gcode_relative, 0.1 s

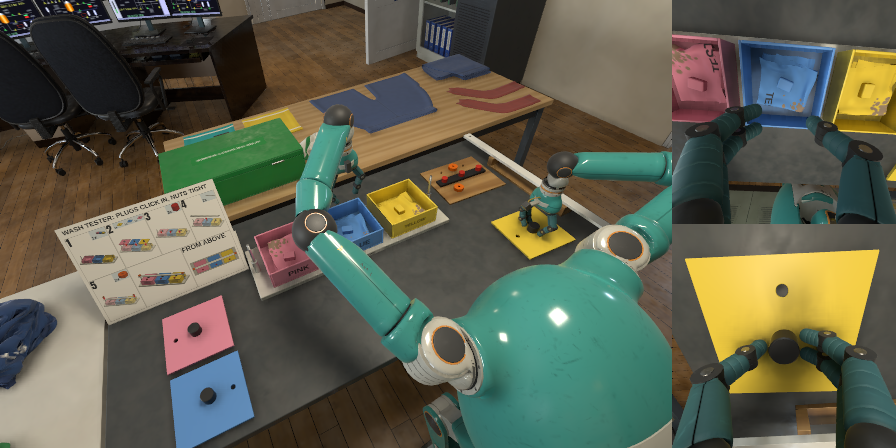R 334 -354 30, 0 0 -100, 100 -5 0, 36, tips 0 -28 145, 12 25 146, -12 25 146. L 602 165 205, 0 0 -100, 0 -100 0, 49, tips 0 34 146, 12 -32 147, -12 -32 147. Base. Camera -93 468 850, 66 -25 -71, -43 -90 -9

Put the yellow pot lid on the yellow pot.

T1 G91 G1 X0.0 Y0.0 Z0.0 A0.0 B0.0 C0.0 S17.8
T1 M100 (index) 0.0 -1.9 1.0
T1 M100 (middle) 0.0 -1.4 0.9
T2 G91 G1 X0.0 Y0.0 Z0.0 A0.0 B0.0 C0.0 S49.0
